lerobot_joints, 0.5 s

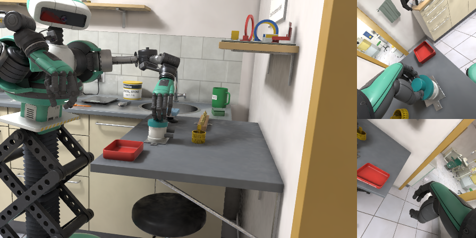R joints 56 129 -39 129 112 -50 13, 366 -412 189, 0 0 -100, 100 0 0, 28, tips 15 26 124, 24 68 125, 6 68 125, -10 40 66, -21 39 60. L joints 104 34 -92 93 112 -58 -28, 497 -11 100, 0 0 -100, -13 99 0, 32, tips 16 -24 124, 22 -72 126, 4 -71 126, -12 -65 122, -28 -67 109. Torso joints 241. Base. Camera 893 -1155 348, -26 94 -21, 96 28 6
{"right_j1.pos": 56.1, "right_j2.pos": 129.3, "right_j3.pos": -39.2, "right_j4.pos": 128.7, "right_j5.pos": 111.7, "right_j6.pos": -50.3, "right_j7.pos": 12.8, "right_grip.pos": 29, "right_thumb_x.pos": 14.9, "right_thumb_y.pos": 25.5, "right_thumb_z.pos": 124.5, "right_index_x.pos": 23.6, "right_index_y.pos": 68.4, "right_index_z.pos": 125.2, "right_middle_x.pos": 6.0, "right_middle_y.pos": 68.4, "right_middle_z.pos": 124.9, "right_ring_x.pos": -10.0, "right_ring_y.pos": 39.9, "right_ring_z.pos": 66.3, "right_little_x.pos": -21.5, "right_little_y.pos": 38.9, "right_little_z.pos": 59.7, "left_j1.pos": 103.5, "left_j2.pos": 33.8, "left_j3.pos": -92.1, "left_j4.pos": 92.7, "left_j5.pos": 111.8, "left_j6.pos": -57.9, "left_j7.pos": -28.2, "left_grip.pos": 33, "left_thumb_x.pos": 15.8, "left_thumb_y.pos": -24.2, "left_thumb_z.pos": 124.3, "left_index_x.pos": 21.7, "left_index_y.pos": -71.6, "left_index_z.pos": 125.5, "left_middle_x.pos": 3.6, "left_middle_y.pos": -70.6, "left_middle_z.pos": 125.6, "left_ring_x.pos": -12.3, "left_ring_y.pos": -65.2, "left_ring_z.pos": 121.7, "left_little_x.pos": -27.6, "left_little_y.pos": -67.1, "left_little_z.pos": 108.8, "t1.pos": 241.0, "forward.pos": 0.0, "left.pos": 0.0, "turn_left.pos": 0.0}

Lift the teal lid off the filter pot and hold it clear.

{"right_j1.pos": 56.4, "right_j2.pos": 129.5, "right_j3.pos": -38.8, "right_j4.pos": 128.5, "right_j5.pos": 112.1, "right_j6.pos": -50.8, "right_j7.pos": 12.6, "right_grip.pos": 29, "right_thumb_x.pos": 15.1, "right_thumb_y.pos": 25.8, "right_thumb_z.pos": 124.5, "right_index_x.pos": 23.6, "right_index_y.pos": 67.7, "right_index_z.pos": 125.2, "right_middle_x.pos": 5.9, "right_middle_y.pos": 68.6, "right_middle_z.pos": 125.0, "right_ring_x.pos": -10.1, "right_ring_y.pos": 39.8, "right_ring_z.pos": 66.2, "right_little_x.pos": -21.5, "right_little_y.pos": 38.8, "right_little_z.pos": 59.1, "left_j1.pos": 116.8, "left_j2.pos": 32.7, "left_j3.pos": -103.8, "left_j4.pos": 109.7, "left_j5.pos": 74.2, "left_j6.pos": -57.7, "left_j7.pos": 56.0, "left_grip.pos": 18, "left_thumb_x.pos": 17.7, "left_thumb_y.pos": -49.7, "left_thumb_z.pos": 116.4, "left_index_x.pos": 20.8, "left_index_y.pos": -56.2, "left_index_z.pos": 121.5, "left_middle_x.pos": 4.6, "left_middle_y.pos": -61.8, "left_middle_z.pos": 122.6, "left_ring_x.pos": -12.3, "left_ring_y.pos": -65.1, "left_ring_z.pos": 121.8, "left_little_x.pos": -27.6, "left_little_y.pos": -67.0, "left_little_z.pos": 108.7, "t1.pos": 238.1, "forward.pos": -0.1, "left.pos": 0.0, "turn_left.pos": 0.0}
